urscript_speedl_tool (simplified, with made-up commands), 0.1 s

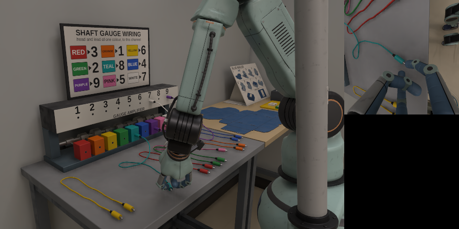R 0 408 701, -12 86 49, 20 51 -84, 26, tips 0 29 103, 15 8 146, -15 8 147. Base. Camera 1295, 0 27 96, 100 -1 0

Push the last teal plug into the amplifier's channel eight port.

speedl(in_tool([0.008, -0.012, 0.054, -0.01, -0.01, -0.09]), a=5)
rq_move(208)
set_thumb([0.000, 0.000, 0.000])
set_index([0.000, 0.000, 0.000])
set_middle([0.000, 0.000, 0.000])
set_base([0.000, 0.000, 0.00])
